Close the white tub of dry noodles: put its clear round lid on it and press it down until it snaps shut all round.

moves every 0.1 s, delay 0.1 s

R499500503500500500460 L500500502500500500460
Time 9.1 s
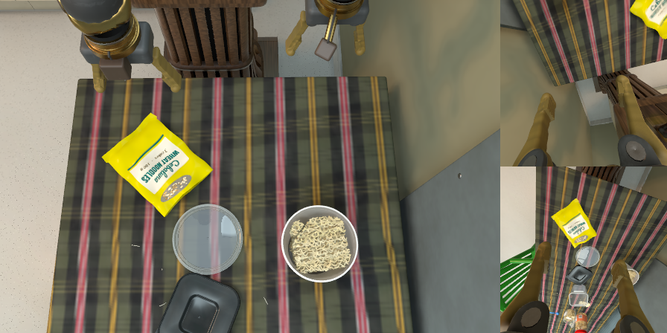C573 R455656332500600500600500501100e425586404 L530667354500600501400500500100e571592419

R500501501501502499460 L499501500499500500460
R500504499502505498460 L496504496499500500460
R499510495504510495460 L494507493498499500460
R498514492506514493460 L492509490498499500462
R498518490507517492475 L491511488497499500500
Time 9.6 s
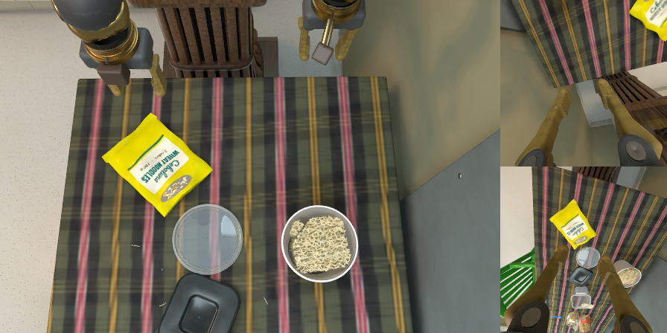C573 R455659330504600504600496492035e424588401 L528669352500600499400500499030e569592417

R499520489508519491500 L489513485496499499500
R498521489509521490500 L487516482495499499500
R498522488509522490500 L485517480495498500500
R498522488509522490500 L484518479494498500500
R499522488509521490500 L484518478494498500500
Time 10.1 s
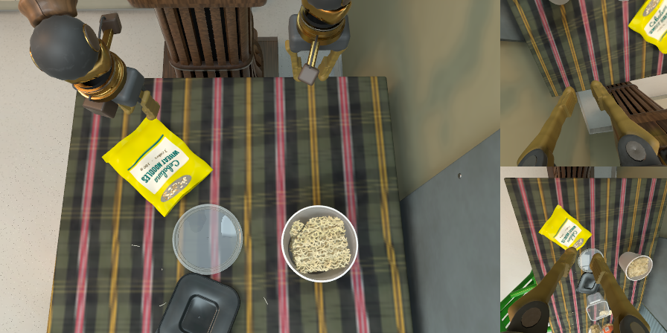C573 R455668324521597513591486461025e420594392 L522676343501600493400501497025e563591410

R499521488509521490500 L484519478494498500500
R498521488509521490500 L484520478494498500500e478513463
R498521487509521490500 L484520477494498500500e478515463
R499521488509521490500 L484520477494499499500e477516464
R499521488509522489500 L483520478494499499500
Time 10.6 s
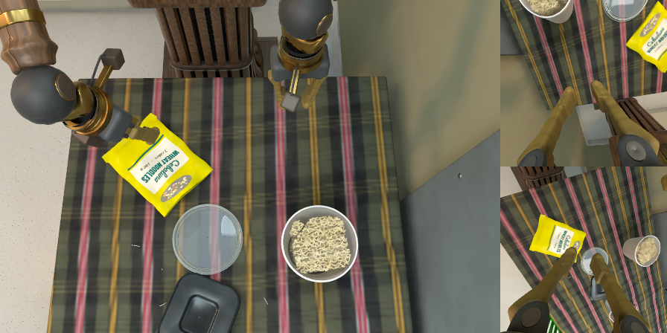C573 R454676319536592517575482437025e415601383 L517683334502599486400501494025e555593401

R498521487509522489500 L483520478494498499500
R498521487509522490500 L483520478494498500500
R498521487508521490500 L484520477494498500500
R498521487509521490500 L484520477494498500500
R498521487509521490500 L483519477494498500500
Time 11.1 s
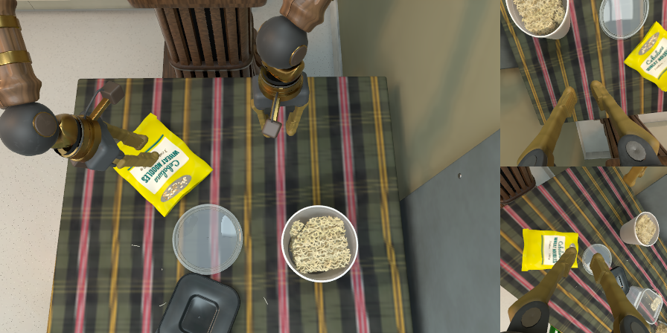C573 R454685312554583514550482415025e408609377 L510692324503598479400501492025e545596392

R498521487509522490500 L483519477494498500500
R498520486509522490500 L483520477494499500500
R498520486508522490500 L484520478494499499500
R498520486509521490500 L483520478494499499500
R498521486509521490500 L483519477494498499500
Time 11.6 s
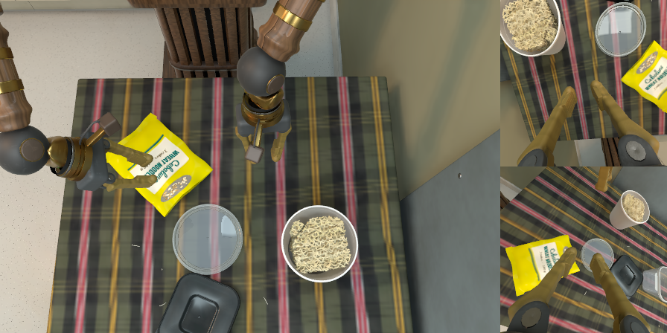C573 R453694305569572505518490402025e402616373 L502701314505596471401502489025e535601385

R498521486509521490500 L483520477494498500500e478532472
R498521486509522490500 L484520477493498500500e479534473
R497520486509522490500 L485521478493498500500
R497520486509522490500 L486521478493498499500
R497520486509522490500 L487522478494498499500
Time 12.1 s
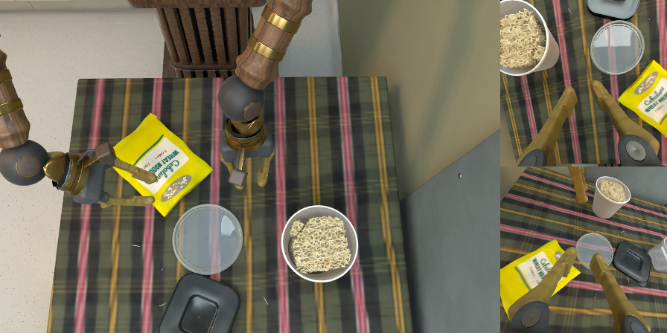C573 R452702299577563494490502400025e397625369 L497709305506593464401501486025e525608378

R497521486509522490500 L490523479494499499500
R497521486508522490500 L494524480494499500500
R497521486509522490500 L498525481494499500500
R496521486509522490500 L502526481494499500500
R496521486509522490500 L505526484494499500500
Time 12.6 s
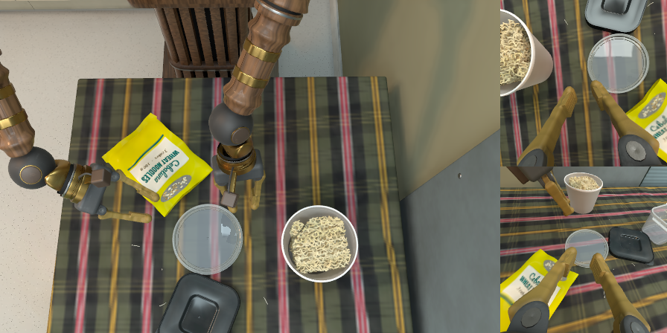C573 R451711293581554477463517409025e392633367 L495719295508590458401501484025e517618373

R496521486509522490500 L508525486495499500500
R498523486509521490500 L510523489495499500500
R502526487509521490500 L512521491496499499500
R506529487508521491500 L512519494
R510530488508520491500 L511516496
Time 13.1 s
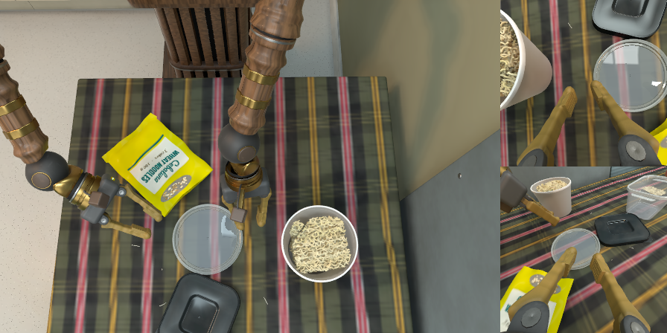C573 R451721286579547460442535426025e389644366 L499729290509588453402500483025e514626370

R511527491507518492500 L510512498498500500500
R510523494506514494500 L509510499498500500500
R507516498504510496500 L506507501
R503509500
L500501503499500500500
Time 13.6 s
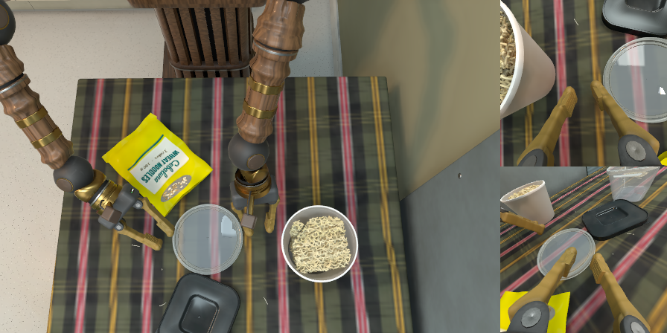C573 R455730282574544450433545441025e390654365 L503733288509587452402500482025e514629369

hold
R499499504
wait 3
R498498505 L498498504
hold
hold
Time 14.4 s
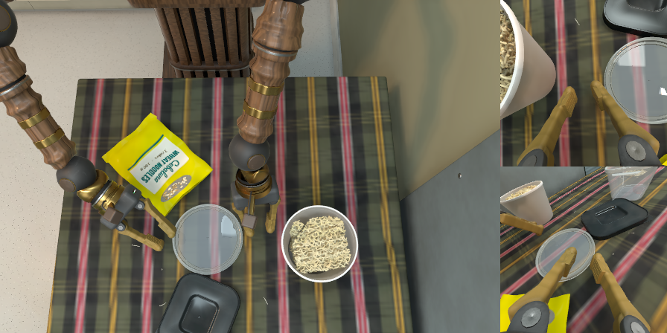C573 R455730282574544450433545441025e389654365 L503733288509587451402500482025e514629369

hold
L499499504
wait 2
R500505503 L497505502
R502510501499501500500 L496510500499500500500
R503515502 L495514500
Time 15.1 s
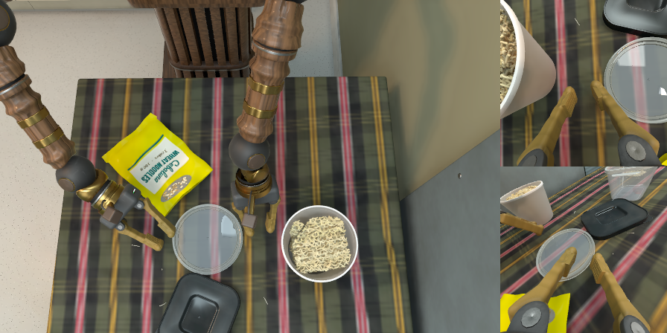C573 R456731282574544450433545441025e390655365 L503734288509587451402500482025e513630368

R504515503 L494514500
R504512505 L492511502499501500500
R506508505 L491508502
R507504506 L491504502
R507501506 L491501502
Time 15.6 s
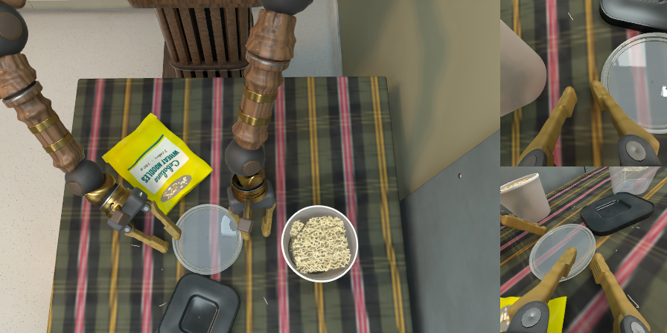C573 R458735282574544449433545441025e392660364 L500738287509587451402500482024e511635368

L492500503
R503499505 L494498503
R502491505 L494490503e513512495
R502481505 L494480503
R502470505 L495469503
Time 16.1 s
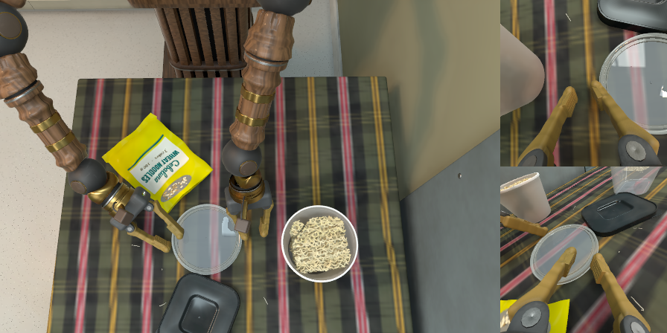C573 R459734282573544449432544441026e392658364 L500737286510587451402501482024e512633368

R503462505 L495461503
R502454504 L495453503
R503447504 L496446502
R505442504 L498441502
R509442504 L502440501e528485504
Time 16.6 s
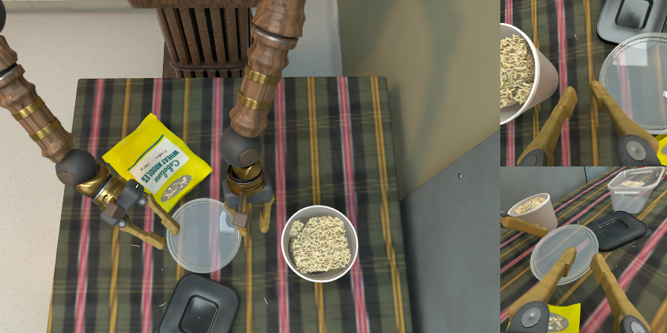C573 R459716282573544448432544442026e388644366 L500719286510586451402501482023e516621372

R519449504500502500500 L512449499499502502500
R530460505500504501500 L524461496499505503500
R542475506500506502500 L536477493500507504500
R549488508501506502500 L541489492500508504500
R552497511501505502500 L542497491500508504500
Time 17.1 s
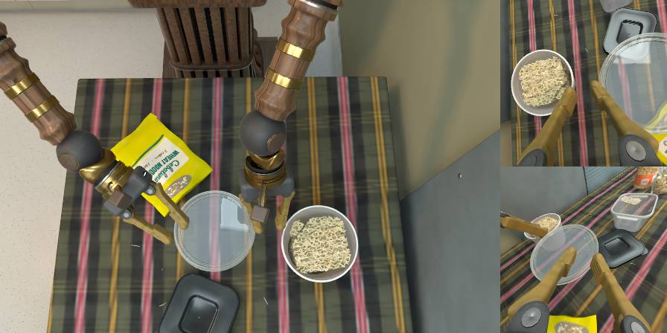C573 R469701281569547445428542445026e392634367 L510705284505587450401498487023e532615374

R552502513501505502500e516547489 L541501492499507504500
R549503511500506502500e519556488 L540502492499507504500
R549503508499508502500e530552490 L541502492499507504500
R550502508499508502500 L543503492499508504500
R553502508499507502500 L545503492499508504500
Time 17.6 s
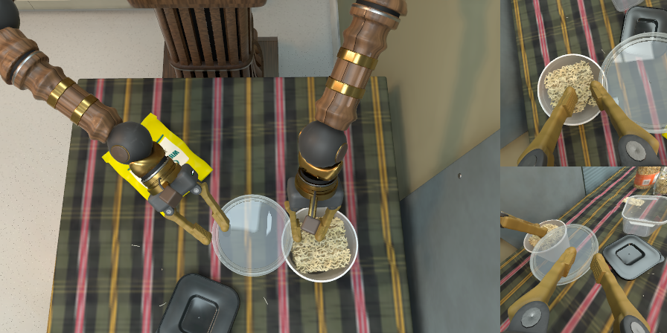C573 R487701281561549438421539453026e397651363 L528706280496587450400494497023e551621375

R553502507500507502500 L546503492499508504500
R553502507500507503500 L545503491499508504500
R553501507500507503500 L546503492499507504500
R553500508500507503500e571515510 L545503493500507504500
R548500508500506502500 L541502495500507504500
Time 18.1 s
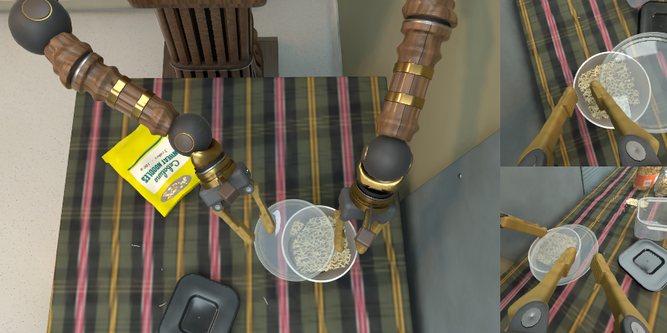C573 R507701280552552432415535461026e418654363 L548709275487586451401489507023e565634377

R540500508500505502500 L533501497500506503500
R529500508 L522501500499504503500
L511499502
hold
L497497504500501500500
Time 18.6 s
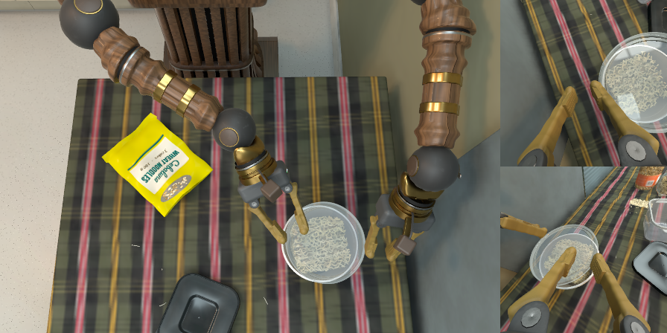C573 R518701280547553430412533466026e433656367 L558710273482585451402486513024e569642377

hold
hold
hold
R501505508500500500500 L496503505
R502510509501500500500 L497508505501500501500
R502513509 L497511505
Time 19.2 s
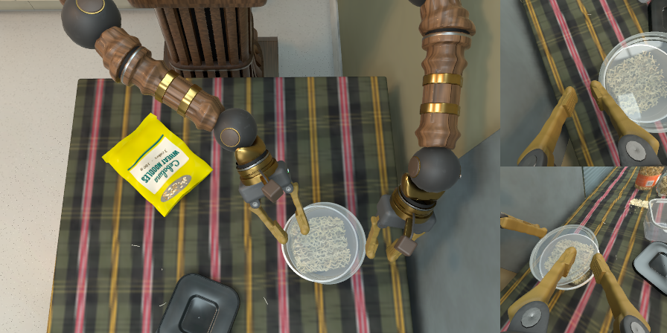C573 R518702280547553429412533466026e434657367 L558711273482586452402486513023e569643376

R500511509 L495509505
R496507509 L491505506
R493504509 L488501506
R491503509500499498500 L487498506499500499500
R491504509500499496500 L487496505499500497500
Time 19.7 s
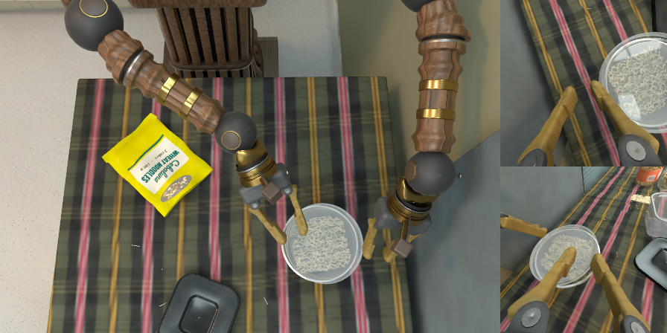C573 R517705280547554430412533467026e432658367 L557714273481586453402486513023e568644376

R492506509500499494500 L489496505499500495500
R493509509499499493500 L490496505499501493500
R495511508499499493500 L491495505499501493500
R496512508499499492500 L492496505499501492500
R498510508500499493500 L493496504499500493500
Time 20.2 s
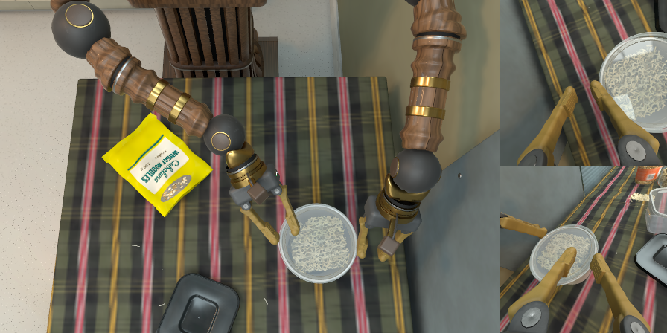C573 R515708281551548429415540466026e426662365 L555714273488587452401494513023e566640376

R498509508500499494500 L494498504499500494500
R499507508 Le485515489
L495499504
hold
R501502507
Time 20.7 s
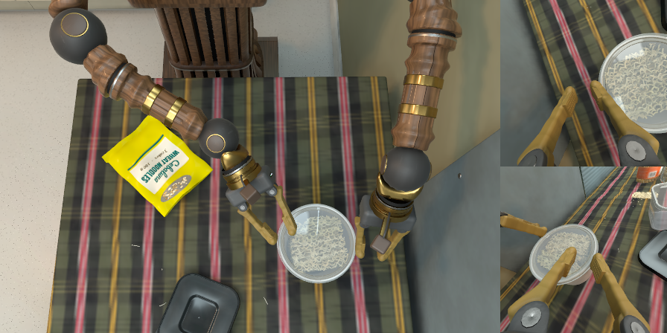C573 R514710281554545429417544465026e424666365 L554713273493587451401499513023e565638375

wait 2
R497501507 L500499504
R493499507500500499474 L503497503500500500477
R492493507 L505491503
R493487506499500499500 L501484504499500499500
R501487505 L484481508
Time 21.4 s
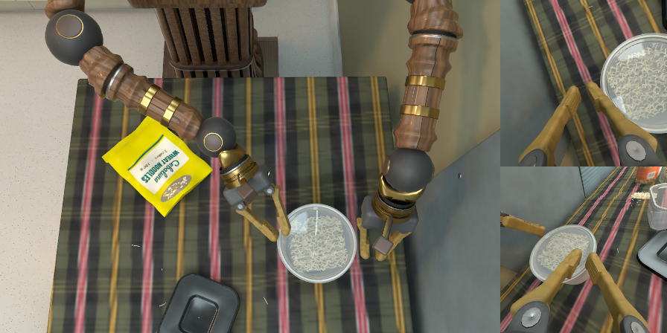C573 R513708282554544429418545465000e421665365 L556712273493587451401499513000e566638376

R509492504 L464486512
R514501504 L451494514
R514507504 L450501514
R509511505 L464506511e477508486
R504512506 L479508507
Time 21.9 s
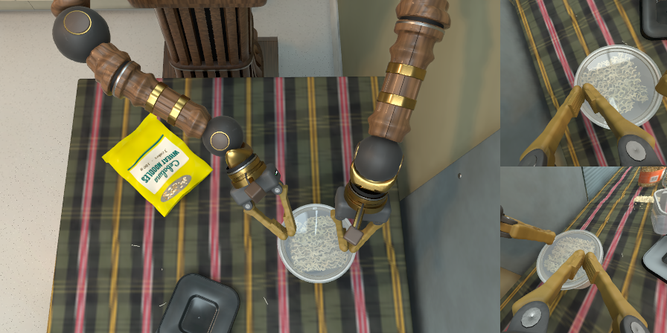C573 R518708281555544429418545465000e427665366 L540710277493587450401500513000e560629375

R499514506 L492510504
R498516508501500501500 L498512504
R497516507 L499513504499500500500
R496517507 L499515504
R497517507 L500516503
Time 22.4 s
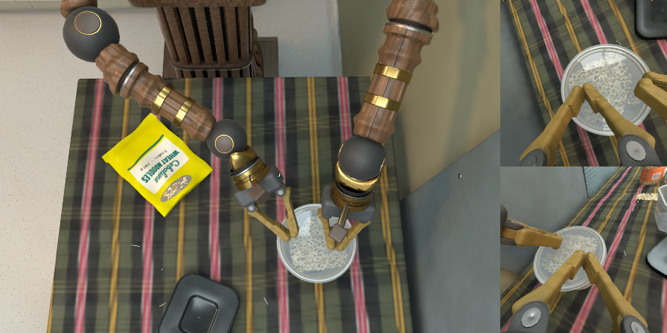C573 R518711281554543428418544464000e429668367 L538712277493586449401500513000e559630374

hold
hold
hold
hold
Le486520488
Le479515487
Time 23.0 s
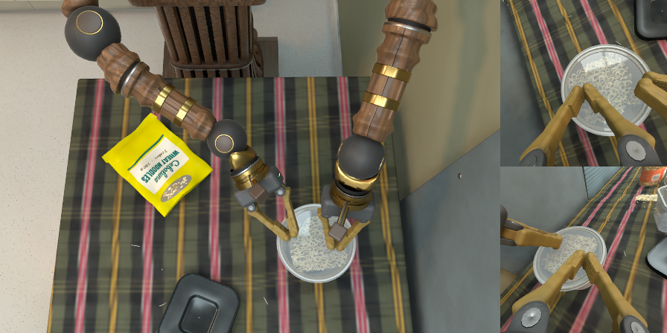C573 R518711281555543428418544464000e429668367 L538713277493585448401500513000e558630374

Le474512486
Le473512486
Le473514485
Le474515486
Le475517486
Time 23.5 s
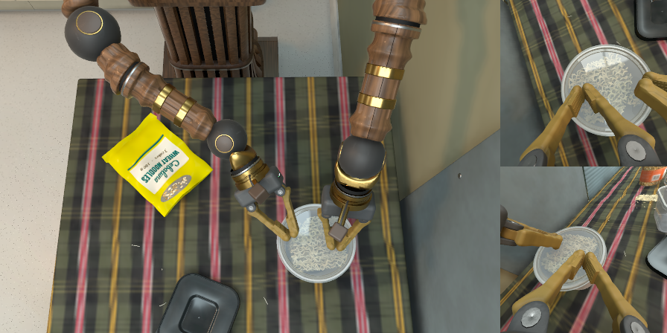C573 R518711281555543428418544464000e429668367 L538713277493585448401500513000e550625373

Le477519486
Le479521486
hold
hold
hold
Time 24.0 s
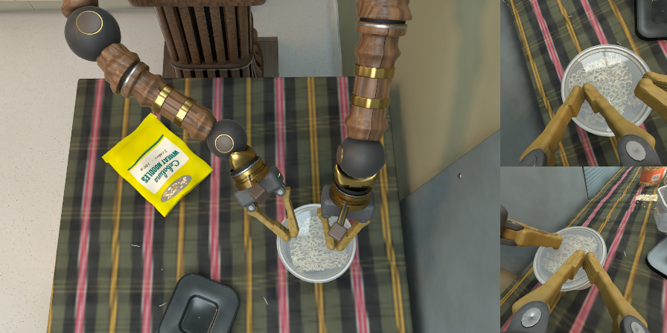C573 R518711281555543428418544464000e429668367 L538713277494585448401500513000e544623372

L501515502
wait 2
R497506506 L501505502
R497494506503500501540 L501495503502500500540
R492477509502500501540 L502479506502500500540
R485460515501500500540 L505463511501500500540
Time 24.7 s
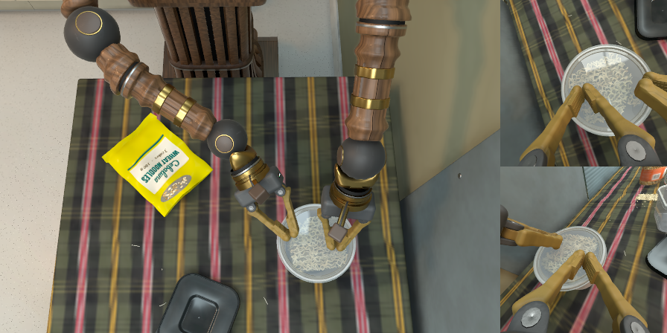C573 R518710281555544429418545465003e428666366 L538712277493586450401500513012e544622373

R472451524500500500540 L510450521500500500536
R464452533500500500528e448470491 L515449531
R459459535e446472494 L518455536
R460463534e452473498 L518461536
R466470529 L515467531
